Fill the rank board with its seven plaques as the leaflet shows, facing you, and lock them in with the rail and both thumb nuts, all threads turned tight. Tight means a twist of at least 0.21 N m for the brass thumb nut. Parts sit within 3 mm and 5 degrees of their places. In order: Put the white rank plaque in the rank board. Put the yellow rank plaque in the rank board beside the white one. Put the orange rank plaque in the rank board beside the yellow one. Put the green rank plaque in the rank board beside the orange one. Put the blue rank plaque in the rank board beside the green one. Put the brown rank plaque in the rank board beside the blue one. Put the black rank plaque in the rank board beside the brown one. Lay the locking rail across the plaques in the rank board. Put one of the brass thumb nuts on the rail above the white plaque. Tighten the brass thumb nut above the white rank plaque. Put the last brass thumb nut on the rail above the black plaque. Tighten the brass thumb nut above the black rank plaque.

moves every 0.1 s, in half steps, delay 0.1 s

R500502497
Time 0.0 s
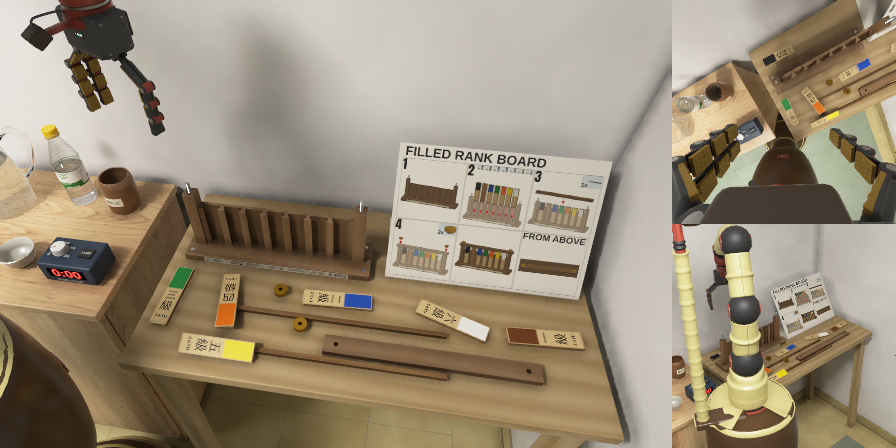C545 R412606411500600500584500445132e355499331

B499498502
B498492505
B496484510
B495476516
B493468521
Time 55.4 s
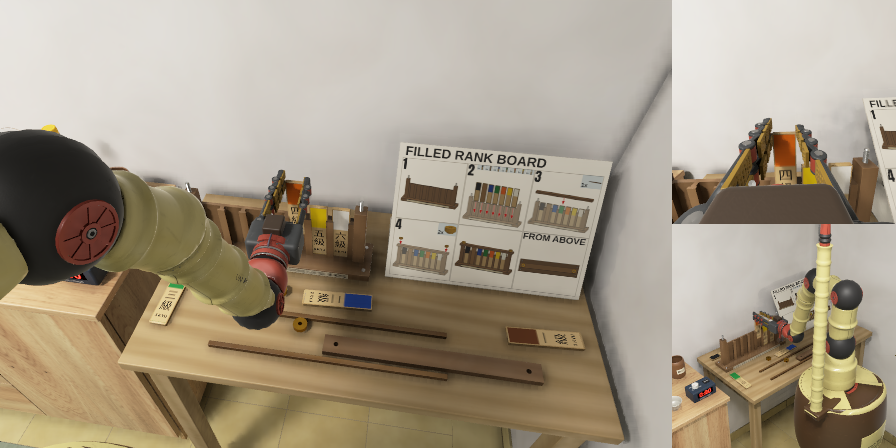C545 R476651419513499599599499487037e444558307

R500558497
R500534497
R500518497498502499510
R500508497498502499507
R500504497
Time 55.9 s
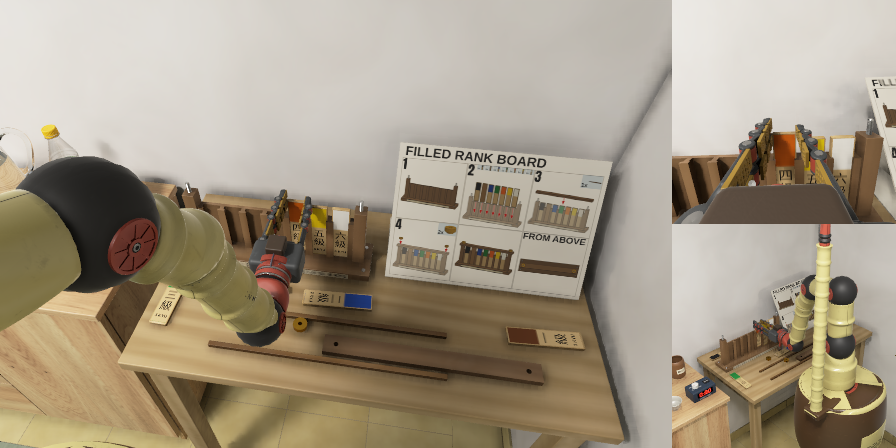C545 R476662419514499599599499486037e447568312

hold
hold
hold
Re535472562
hold
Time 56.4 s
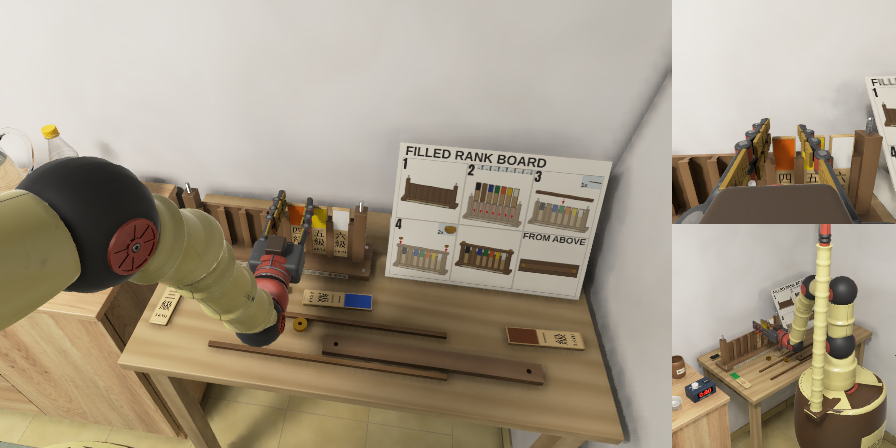C545 R476662419514499599599499486044e447568312

hold
R499494492
R495486483499500502506
R490472474493500502500
R487462469486502504500
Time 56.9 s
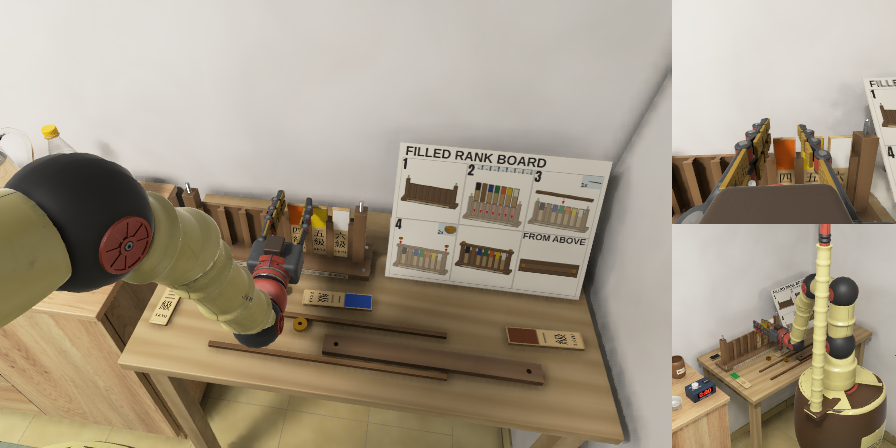C545 R475660417514501599599499486044e446567311

R478460470477504507500
R469470475468506511500
R461482481464506512500
R454494484462504513500
R448504489462500513500
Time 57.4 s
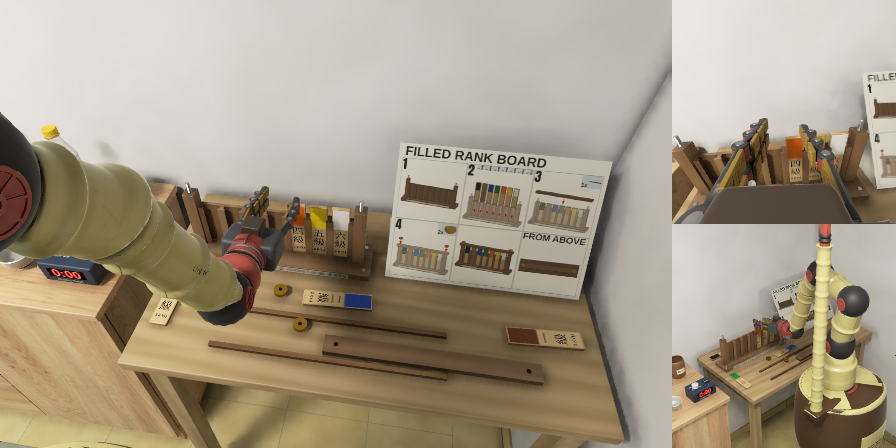C545 R468653410517526595598503482050e438546299

R441512494462500513500
R436520497462498513500
R432524499460496511500
R432532499461496510500
R429536502461498510500
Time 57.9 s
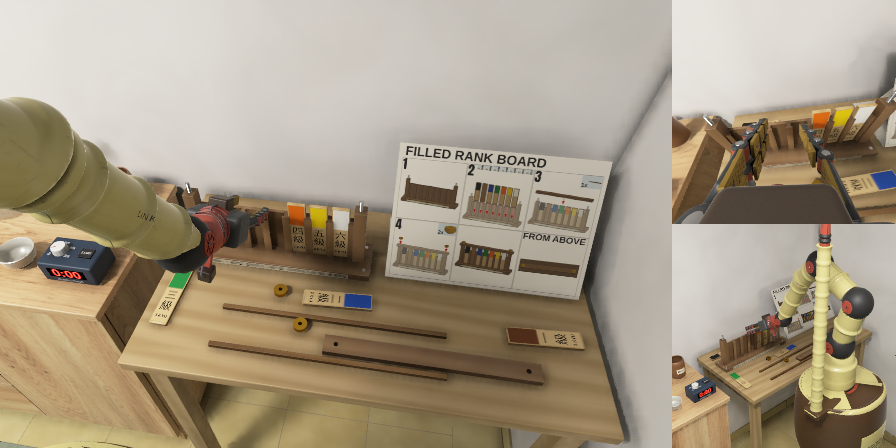C545 R452657409512559580598506481050e430533295

R428540504461498510500
R429542505461496510500
R431544506464496510500
R434544509465498508500
R434546506464496507500
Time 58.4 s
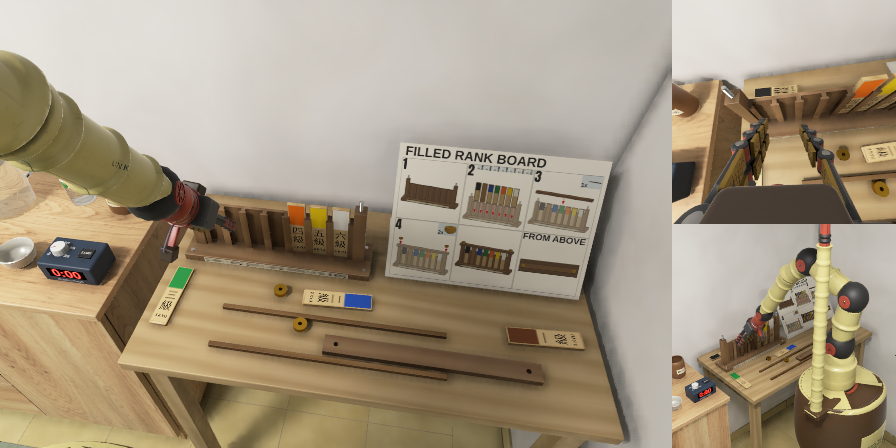C545 R434668411505583556598507480050e425531304

R432548505462494506500
R439550505461494504500
R447548506461494504500
R453548504462494503500
R462548503463496504500
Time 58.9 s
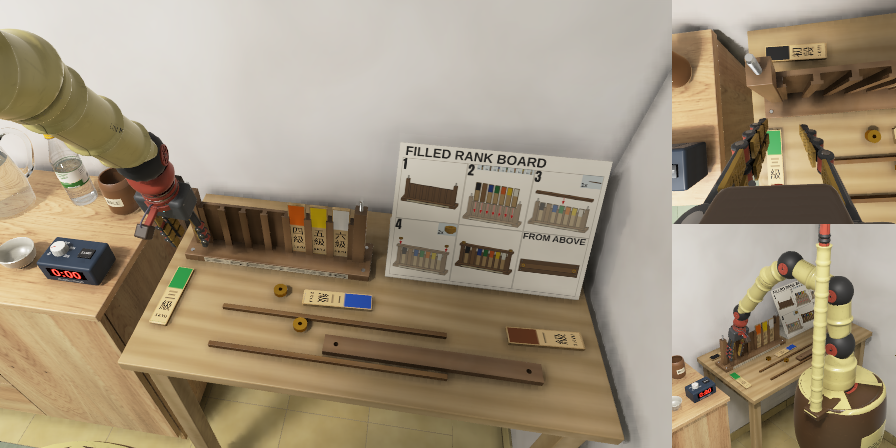C545 R419680413501597523598504482050e420537322

R472550500468496502500
R479550501476496501500
R487540500487498500500
R496524499494500501500
R500510497
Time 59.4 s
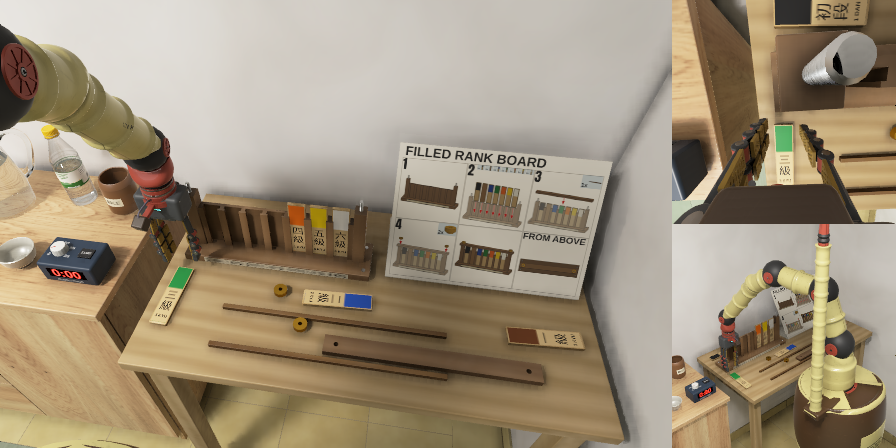C545 R412692414500600500599500484050e417550338

hold
hold
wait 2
R504502498
hold
hold
